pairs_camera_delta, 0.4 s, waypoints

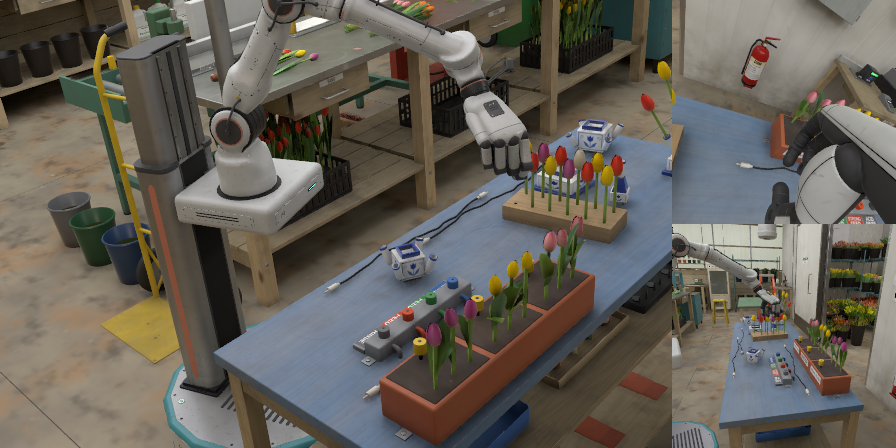R 387 -107 1776, 17 85 50, 38 41 -83, 13, tips 24 42 155, 24 91 157, 9 61 105, -14 57 94, -30 55 85. Base. Camera 997, -11 -88 -47

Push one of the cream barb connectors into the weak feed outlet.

position x=+45 y=+66 z=-29 rotation rx=-0.3 ry=+10.5 rz=+1.5 grip=-3 thumb thumb_x=+0 thumb_y=+2 thumb_z=+0 index index_x=+0 index_y=-1 index_z=+0 middle middle_x=+0 middle_y=+1 middle_z=+0 ring ring_x=+0 ring_y=+0 ring_z=-1 little little_x=+1 little_y=+0 little_z=+0 | base forward=+0 left=+0 turn_left=+0.0
